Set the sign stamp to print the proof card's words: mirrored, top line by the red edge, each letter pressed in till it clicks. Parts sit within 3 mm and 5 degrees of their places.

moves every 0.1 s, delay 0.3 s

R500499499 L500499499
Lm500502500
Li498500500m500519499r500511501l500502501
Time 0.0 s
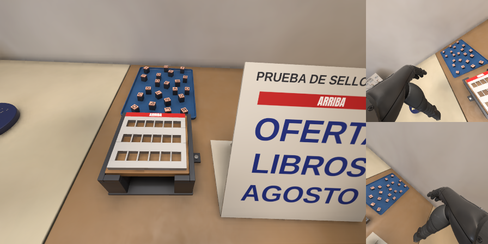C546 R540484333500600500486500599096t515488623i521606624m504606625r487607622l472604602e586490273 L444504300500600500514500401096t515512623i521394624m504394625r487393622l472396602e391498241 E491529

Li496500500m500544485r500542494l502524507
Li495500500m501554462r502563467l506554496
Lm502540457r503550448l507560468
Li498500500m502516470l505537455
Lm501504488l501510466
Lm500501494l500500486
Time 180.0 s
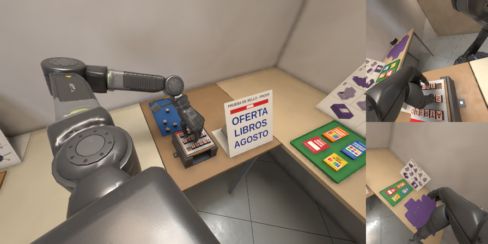C546 R642491271500600500579500561096t515488623i521606624m504606625r487607622l472604602e598496205 L508620344500600499425500566014t515474624i515433625m507456571r490459564l478460557e419551342 E552547

L490498513500457500500m499501501l500501501
L491499513500458500500e487503485
L490500512500460500500e491505489
Re500500502 L489499513500458500500e495509493
Re502500500 L488499515500454500500e500509500
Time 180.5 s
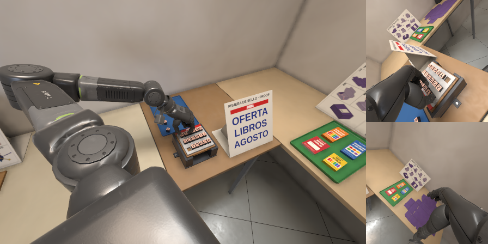C546 R642491271500600500579500561096t515488623i521606624m504606625r487607622l472604602e599497205 L501620353500600499401500483014t515474624i515433625m506456574r490459565l479461559e406549329 E552547

L488499516500450500500r500500501e507508508
L489499517501449501500e515506519
L488499517501447501500e522503527
L488499517500448501500
L486499518500447501500
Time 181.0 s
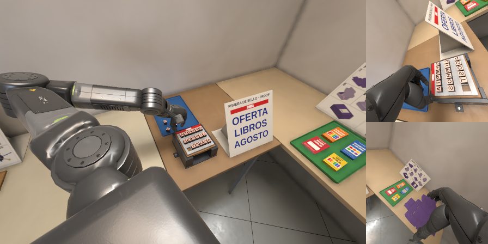C546 R642491271500600500579500561096t515488623i521606624m504606625r487607622l472604602e599497205 L496620360501600499441499419013t515474624i515433625m506457574r490460566l479461560e405553327 E552547

L486499518500447501500
L487500517500447501500
L487502515499449501500
L488507514499452501500
L489517513499456501500
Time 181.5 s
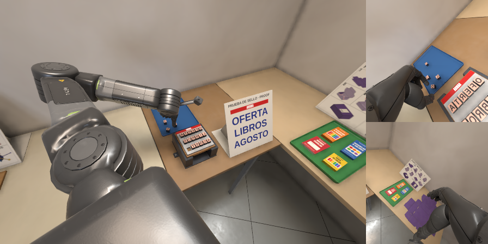C546 R642491271500600500579500561096t515488623i521606624m504606625r487607622l472604602e599497205 L488620369502600500528500404013t515474624i515433625m506457574r490460566l479461560e418552341 E552547

L491525511500462501500e527498517
L492532509500470501500
L494534507500478501500
L496533503500486500500
L498525501500491500500
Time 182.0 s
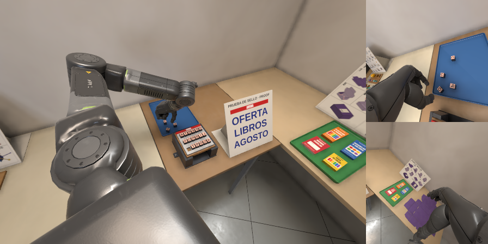C546 R642491271500600500579500561096t515488623i521606624m504606625r487607622l472604602e599497205 L483625376501600500586499449013t515474624i515433625m506457574r490460566l479461560e433551351 E552547

L499515499
L499507499
hold
hold
hold
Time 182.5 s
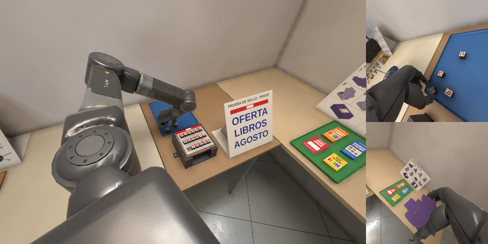C546 R642492271500600500579500561096t515488623i521606624m504606625r487607622l472604602e599497205 L481641379500600500597500477013t515474624i515433625m506457574r490460566l479461560e442553354 E552547

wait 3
L500501498
L500504498
L500506499
L500507499t500498500i500502500
L500505499t500496500i500504500
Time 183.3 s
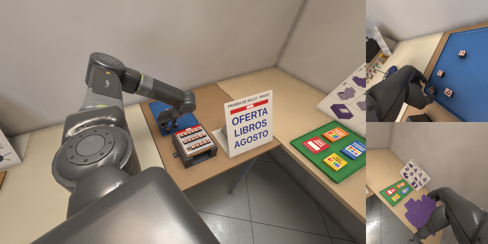C546 R642492271500600500579500561096t515488623i521606624m504606625r487607622l472604602e599497205 L481642379500600500597500477013t515474624i515433625m506457574r490460566l479461560e442554354 E552547

L500503499i500504500
Lt499496500i500505500
Lt500497500i501505500
Lt500497500
L500497498i500503499r500500499
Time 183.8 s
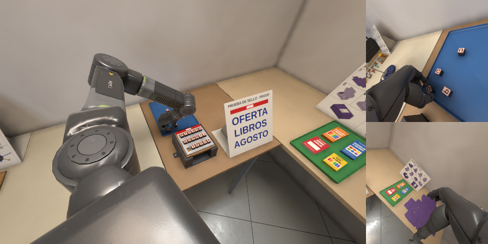C546 R642492271500600500579500561096t515488623i521606624m504606625r487607622l472604602e599497205 L481646379500600500597500477010t515471624i515436625m506457574r490460566l479461560e443555355 E552547

L500494498t501492498i501508497m500500498r500500498l500499498
L500488499t502487496i502513495m501500497r500500497l501500497
L500473499t501486495r500500497l501499497
L500458498500502500500t501486496i502513496m500500497r500500497l501499497
L501449496500507500500t501486496m500500497r499500497
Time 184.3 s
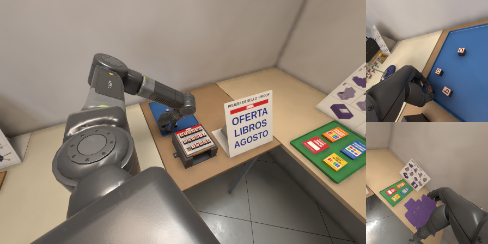C546 R642492271500600500579500561096t515488623i521606624m504606625r487607622l472604602e599497205 L481645379500600500597500477006t515469625i516439626m506457574r490460566l479461560e443555355 E552547

L503449494500513500500m500500497r499500497l500500498
L505460491500520500500m500500497r500500497l500500498
L506473489501528500500
L508487487501536500500i502514495m500500497r500499497l500499498
L510495484500542500500
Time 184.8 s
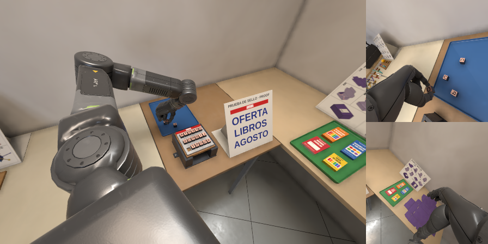C546 R642491271500600500579500561096t515488623i521606624m504606625r487607622l472604602e599497205 L481626378500600500595500468004t515468624i516440625m507457569r490460561l479460555e435551351 E552547

L511499482500548500500t502487496m500500497l500499498
L511499481500551500500
L511499480500552500500m500499498r500499499e464507469
Re498497498 L512499480500552500500e463508466
L513499480500553499500e464507463
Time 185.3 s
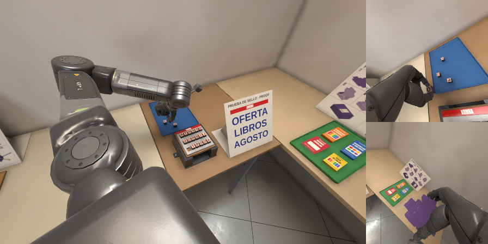C546 R642492271500600500579500561096t515488623i521606624m504606625r487607622l472604602e599497205 L486619372500600500556500417004t515468624i516440625m507456565r490459557l478459552e423551345 E552547

L513498481500553499500e468501464
L512500481500553499500e474498468
L512499481500552499500e482492477
L511499483500549499500e490489487
Re500499498 L511498485500546499500e499479499
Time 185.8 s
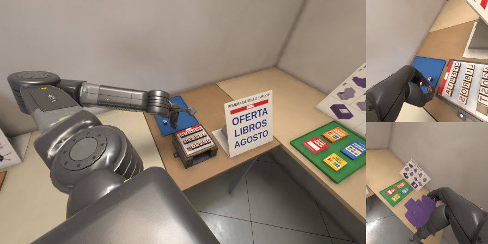C546 R642491271500600500579500561096t515488623i521606624m504606625r487607622l472604602e599496204 L492619362500600500468499405005t515468624i516440625m507455563r490458556l478459551e407554329 E552547

L510499486499543499500e506472508
L510500486499540499500e512476514
L510499487500539499500
L511498486500540500500
L511499484500544500500
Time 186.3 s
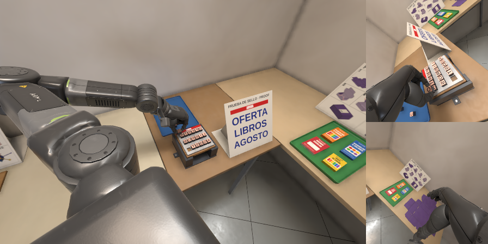C546 R642492271500600500579500561096t515488623i521606624m504606625r487607622l472604602e599496204 L497619354499600500408499461005t515468624i516440625m507455563r490458556l478459551e403546325 E552547

L512499482500547500500
L512499482500549500500
L512499483500547500500
L510499485500543500500
L508500487500535500500
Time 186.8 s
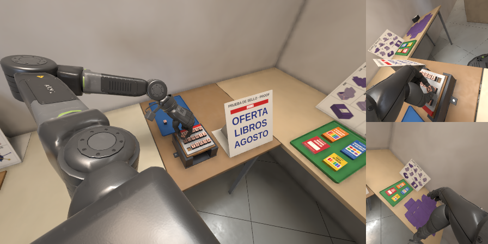C546 R642491271500600500579500561096t515488623i521606624m504606625r487607622l472604602e598496204 L502619346499600500406500533005t515468624i516440625m507455563r490458556l478459551e411546334 E552547

L506501490500527500500
L504503492500520500500
L502506495500512500500
L501506496500506500500
L501505498
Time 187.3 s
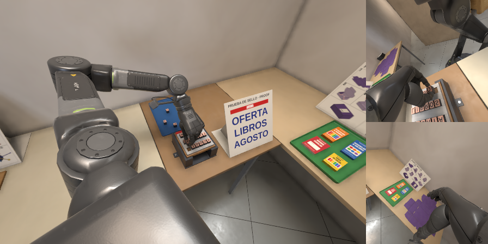C546 R642491271500600500579500561096t515488623i521606624m504606625r487607622l472604602e598496204 L506619339500600500448500586005t515468624i516440625m507455563r490458556l478459551e425551346 E552547

hold
L500500499
hold
L500499498
hold
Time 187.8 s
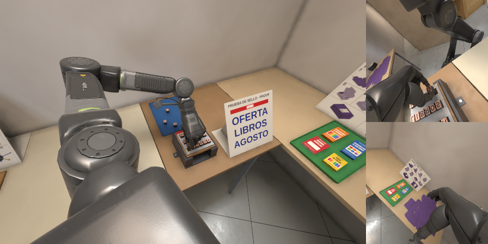C546 R642491271500600500579500561096t515488623i521606624m504606625r487607622l472604602e598496204 L507622338500600500459500591005t515468624i516440625m507455563r490458556l478459551e428553348 E552547

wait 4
L500502499500499500500
L501506499500498500500
L501508499
L500507499
L500505499
L500503499
